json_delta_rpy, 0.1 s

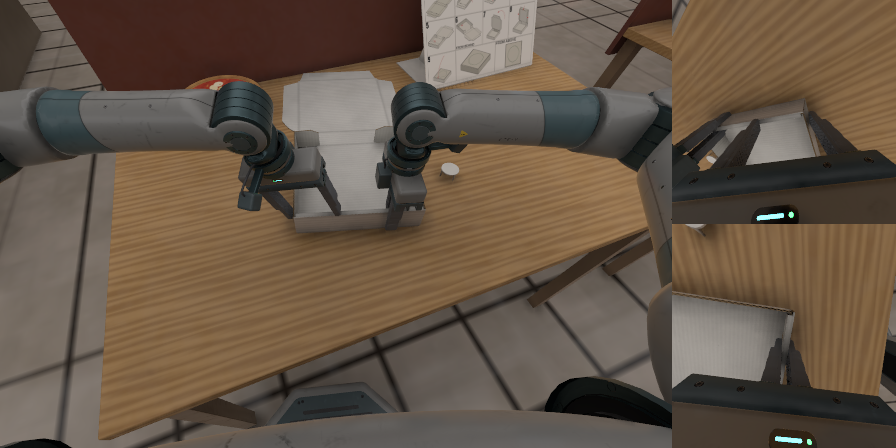R 494 -160 19, 0 0 -100, -100 2 0, 9. L 509 3 60, 15 -29 -95, 21 95 -25, 91. Base. Head -6 54. Camera 126 -8 546, 58 -6 -82, -10 -100 0

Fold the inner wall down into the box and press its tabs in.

{"right": {"grip": 0.00}, "left": {"position": {"x": -0.3, "y": 0.9, "z": -3.9}, "rotation": {"roll": 0.8, "pitch": 2.9, "yaw": 0.1}, "grip": 0.73}}
